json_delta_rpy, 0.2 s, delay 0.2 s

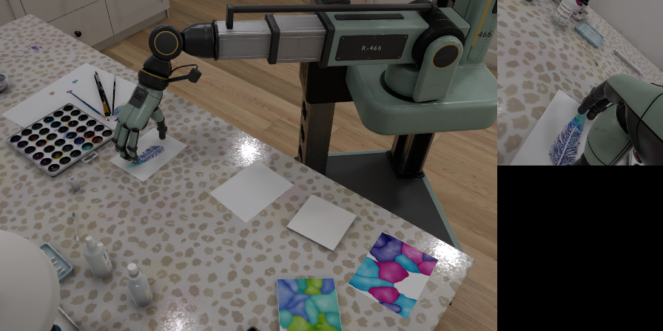R 196 -646 25, -3 -2 -100, 76 -65 -1, 75, tips 15 2 124, 21 92 126, 4 92 125, -12 92 122. Camera 962 -467 711, -70 4 -71, 8 100 -2

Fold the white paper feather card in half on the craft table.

{"arm": {"position": {"x": -0.7, "y": -0.5, "z": -5.0}, "grip": 0.79}}
